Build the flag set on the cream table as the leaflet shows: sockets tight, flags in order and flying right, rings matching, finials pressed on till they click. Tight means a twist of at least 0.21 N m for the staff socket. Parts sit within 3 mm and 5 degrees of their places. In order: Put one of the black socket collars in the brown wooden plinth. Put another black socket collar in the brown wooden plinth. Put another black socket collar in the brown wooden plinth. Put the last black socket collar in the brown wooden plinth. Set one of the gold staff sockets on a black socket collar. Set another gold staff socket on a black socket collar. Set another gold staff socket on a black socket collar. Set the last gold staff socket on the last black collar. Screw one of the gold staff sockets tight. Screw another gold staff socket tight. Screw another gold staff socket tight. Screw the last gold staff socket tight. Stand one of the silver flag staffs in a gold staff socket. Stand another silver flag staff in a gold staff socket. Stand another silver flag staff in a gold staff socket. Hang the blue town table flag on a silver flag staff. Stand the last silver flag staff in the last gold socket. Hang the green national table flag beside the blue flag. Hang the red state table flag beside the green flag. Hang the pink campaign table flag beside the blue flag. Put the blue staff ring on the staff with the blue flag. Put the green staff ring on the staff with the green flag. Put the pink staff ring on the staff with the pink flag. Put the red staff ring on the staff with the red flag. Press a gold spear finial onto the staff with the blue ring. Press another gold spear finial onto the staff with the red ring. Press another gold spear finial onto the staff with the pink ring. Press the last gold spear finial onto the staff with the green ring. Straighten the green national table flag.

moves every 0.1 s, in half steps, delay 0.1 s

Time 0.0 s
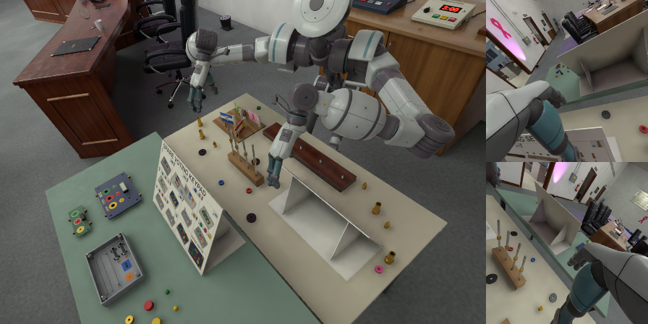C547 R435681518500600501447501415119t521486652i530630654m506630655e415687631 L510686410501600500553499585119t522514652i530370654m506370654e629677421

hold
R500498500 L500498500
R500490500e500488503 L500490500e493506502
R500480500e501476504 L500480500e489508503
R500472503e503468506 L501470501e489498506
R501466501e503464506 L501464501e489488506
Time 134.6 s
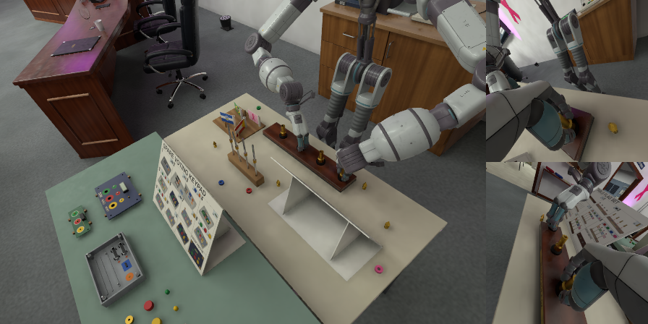C547 R538740492501600500498500400018t521537653i533576654m509576655e500681626 L576741441499600501486501401018t521464653i534425654m509425654e663633427

R501500499500600503500 L500500500496596496500
R500500500500600503500 L499500501496596496500
R501500499501600504500e614568435 L499502501496596499500e442496499
R501498499503592506500 L499502501496586499500
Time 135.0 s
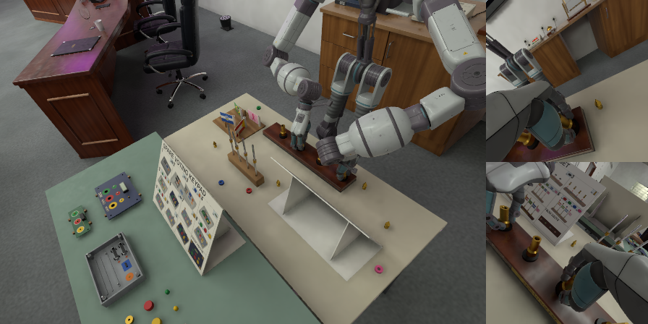C547 R538740492502600499433501426018t521537653i533576654m509576655e523700622 L576741441499600501426500433018t522464653i534425654m509425654e649634426

R503498500504574504500e564526431 L497500500496570499500m499504499
R503500500503548503500 L497500500497546497500
R500498500503522503500 L499500501497522500500
L499500501497506500500
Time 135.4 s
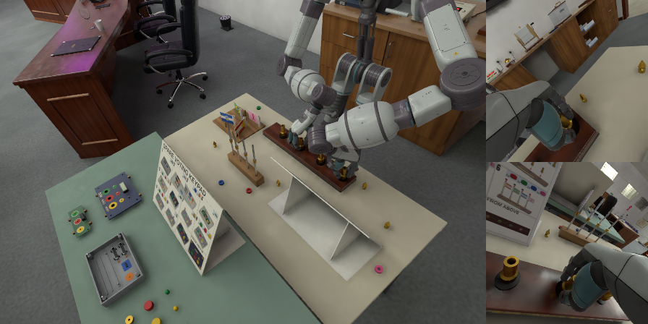C547 R538740491501600499404501471018t520537653i533576654m509577656e538707611 L576741441500600501403500477018t522463653i534425654m509425654e643633426

Rt501510498
Rt501511497
R500500500501496501500t501506499i500497500m500497499 L499500501499498501500t500494499i499503499m500502499
R501500501500494500500t500501500i500501500m500501500 L499500501500494500500t500501500i500501500m500501500
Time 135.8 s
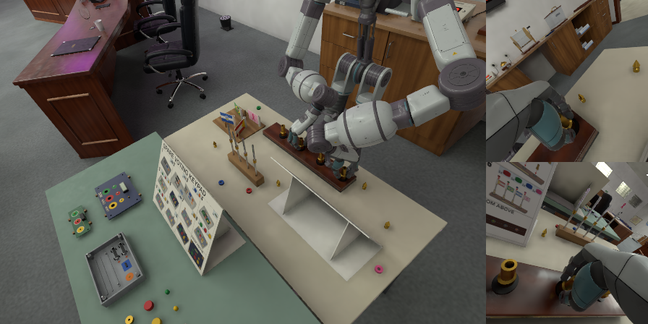C547 R538740492500600500403500474019t521537653i533576654m509576656e539707609 L575741441500600500402500480018t522463653i534424654m509425654e642633426

R501498501500486500500t500500499 L501500501500488500500i500499500m500499500
R500500500501476499500t500500499m500501500e469488517 L500502500500478500500t500501500
R500500500501462499500t500499500i500501500 L500502500500464500500i500499500m500499500
R500502500500448500500t500499500m500501500 L500500500500450500500t500501500i500499500m500499500
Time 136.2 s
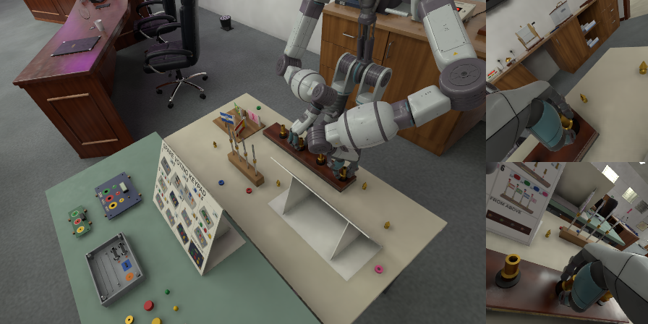C547 R538740492500600500407500464022t521536653i534578655m509578656e536706611 L575741441500600500404500471022t522465653i534423655m509424655e643633426

R499502501500432500500t499495500i500505500m500505499e424462552 L500500500500436500500t500505500i500495500m500494500
R499500501500418497500t500491500i500508500m500511499 L500500497500422500500t500509500i500489500m500487500
R499498501500408497500i500508500m500510499e399434552 L500500497501414501500t500507500m500490500e551496499
R499502501500406497500t501497500m500505499 L501500499501410501500t500503500i499495500
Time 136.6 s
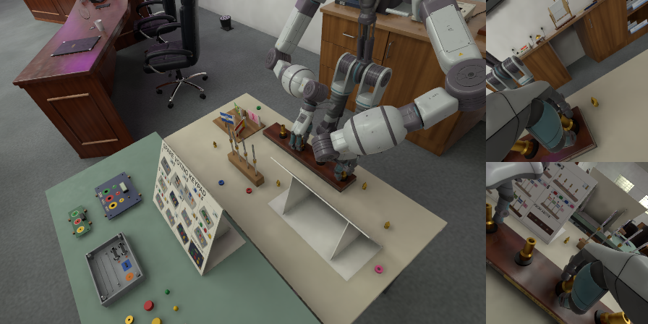C547 R538740491498600501433500425032t521530653i534583655m509584655e521698620 L575741442501600499427500432033t522470653i534417655m509417655e648635426

R499500501499406496500t500501500e400416526 L501498499501410501500t500499500
R499500501500406494500m500499500 L503498497503412503500i500501500m500501500
R499498501500410494500 L501498496501414504500e576484505
R499498501500416494500 L500500497500420503500
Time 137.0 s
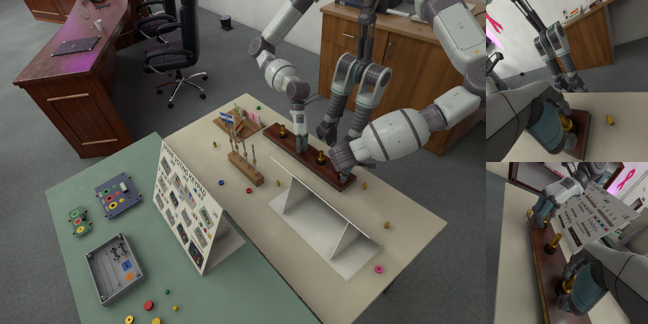C547 R538741492498600501496500400040t521528653i534587655m509589654e500681625 L575741442502600499483500401040t522473653i533412655m509412655e661633426

R497498500501422496500 L501498499501424504500
R494500500501426496500 L503500500501428504500
R497498500503426494500e461430440 L501498499500430503500e561474506
R499498499503426494500 L500498500500432503500
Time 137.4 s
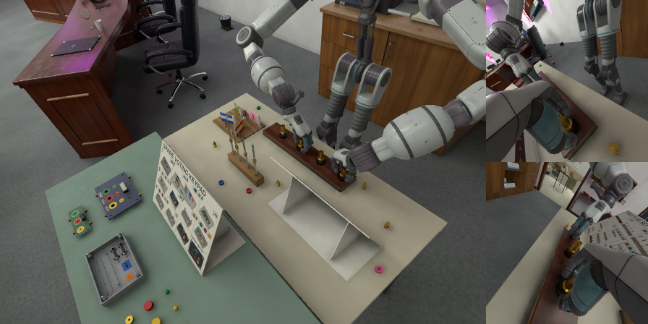C547 R538740492498600499552501415039t521528653i534587655m509588654e487664617 L576741441501600500538499408039t522472653i534412655m509413655e676630428

R500498497503424497500 L500498500501430504500
R501500499503426497500e503486433 L503500500501430504500
R501498499503436497500 L503500500500438503500e537468505
R499496499501446499500 L500498500500450503500
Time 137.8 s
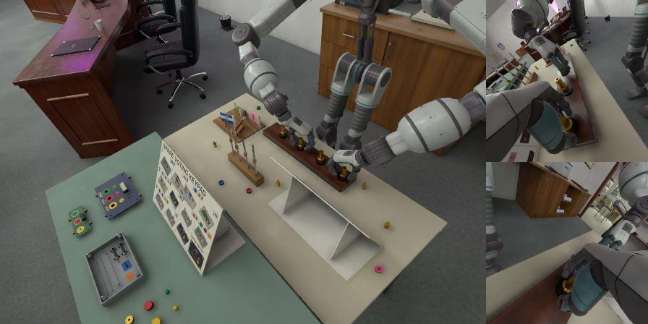C547 R538741492499600499588500453039t521528653i534587655m509588654e484657605 L575741441501600500579499438039t522472653i534412655m509413655e686625430

R500500500501452499500 L499498501500456503500
R500502500503454500500t500501500i500498500m500498500 L501500501499456501500t500498500i500503500m500502500
R501500499503456500500t500504500i500495500m500495500 L501500501499460501500t500496500i500506500m500505500
R501498499503458500500t500504500i500495500e509488450 L500498503500464503500t500496500i500506500m500505500e521504510
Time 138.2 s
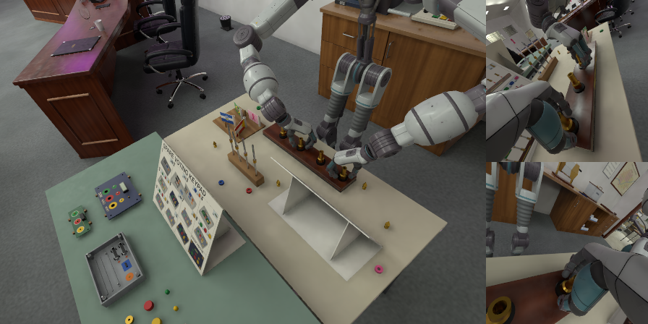C547 R538740492500600499599500488038t521528653i534587655m509587654e487656595 L576741441501600500595499470038t522472653i534413655m509413655e690620430

R501500499503460500500t500504500i500495500m500495500 L503500503500464500500t500496500i500506500m500505500
R501500499501462501500t500504500i500495500m500495500 L501500501500464500500t500496500i500506500m500505500e526518514
R500498500501460501500i500495500m500495500 L497498500499462501500i500506500m500505500
R500498500501456501500t500503500i500495500m500495500 L501502501500458500500t499496500i500506500m500505500
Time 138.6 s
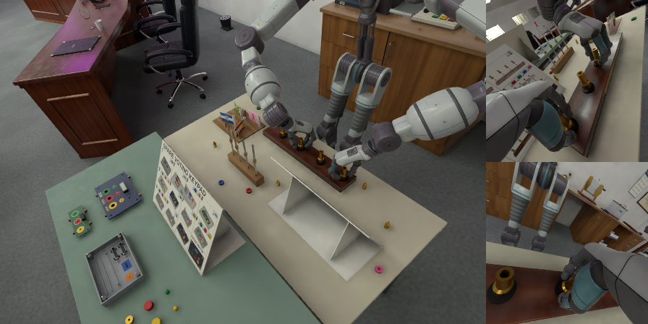C547 R538740492500600499598500518027t521533653i534580655m509581654e489654586 L576741441501600501600499496026t522467653i534421655m509420655e695622432

R501500499501452501500t500504500i500494500m500495500 L500500500500454500500t499496500i500501500m500505500
R500500500503452500500t500504500i500499500m500501500e518482447 L501500499499452501500t500499500m500500499
R500500500503450500500t500501500i499498499m500499499 L501502499499452501500t501497499i499504499m500503498
R499500499501450501500t500506498i499496498m500497498 L500500500499452501500t502492498i499508498m500505498
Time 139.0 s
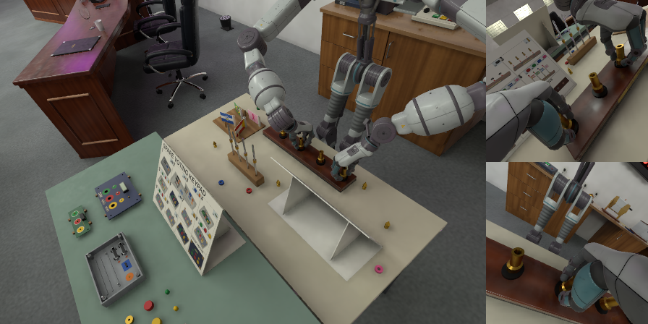C547 R538740492501600499587500550021t521535653i534576655m509577655e492652576 L576741441500600501596500529021t521464653i534423655m509423655e698626435

R500502500501464501500t501510497i499494498m500493497 L500500500499464499500t502489497i498509497m500507497
R500500500501488501500t500511497i499494498 L500500500499488499500m500506498
R500500500501516501500m500494498 L500500500499516499500m500505498
R500500500499540501500t499506499i499496499m500496499e485506533 L501500501499538499500i499507498
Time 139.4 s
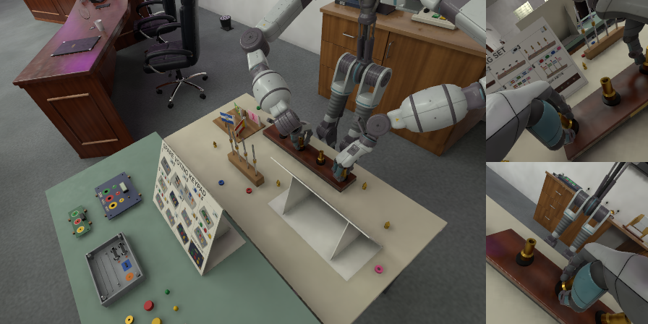C547 R538740492501600500572500569019t522537653i534576654m509577654e495650570 L575741441500600501587500550019t521464653i534426655m509424654e698630436

R500500500499550501500 L501500501500548500500
R500500500500548500500t500507498 L501500501500546500500
R500500500499544499500t501508498i499495499m500494498 L500500500500542500500
R501500499499542499500t502509498 L500500500501540499500
